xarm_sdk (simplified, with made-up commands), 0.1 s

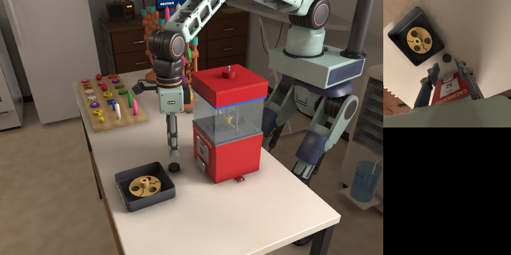R 682 118 90, 1 0 -100, -44 -90 0, 50. Base. Camera 1033 771 578, -46 -73 -51, -84 55 -3
arm.set_servo_cartesian([682.1, 117.8, 90.0, -179.8, -0.5, -25.8])
arm.set_gripper_position(309)
base.move(0.0, 0.0, 0.0)

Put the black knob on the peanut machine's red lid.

arm.set_servo_cartesian([682.9, 117.2, 64.0, -179.7, -0.7, -25.9])
base.move(-0.2, 0.0, 0.0)
